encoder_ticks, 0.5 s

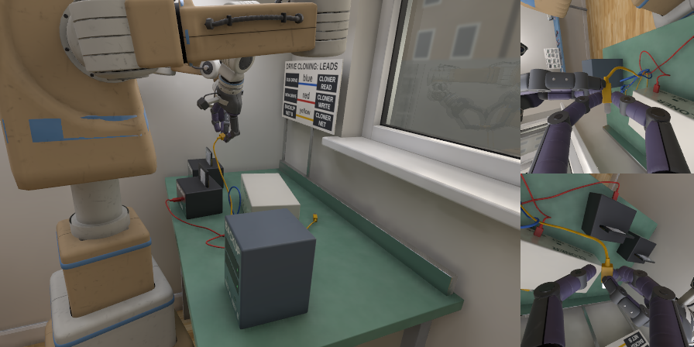R joints 99 22 -82 124 -67 -3 97, 329 -11 281, 14 51 -85, -16 86 49, 28, tips 0 -23 146, 0 22 147. L joints 89 26 -93 86 -46 45 55, 347 5 275, -42 -75 -52, 15 50 -85, 7, tips 0 12 146, 0 -12 146. Torso joints 507. Base. Camera -65 -727 446, 56 76 -33, 81 -58 4
3171,2299,1114,3455,1285,2009,3149,28,0,-23,146,0,22,147,3059,2338,987,3031,1528,2562,2671,7,0,12,146,0,-12,146,507,0,0,2048

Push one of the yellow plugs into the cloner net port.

3158,2290,1105,3447,1290,1991,3141,23,0,-19,146,0,17,147,3059,2339,987,3031,1528,2563,2671,0,0,3,142,0,0,141,507,0,0,2048
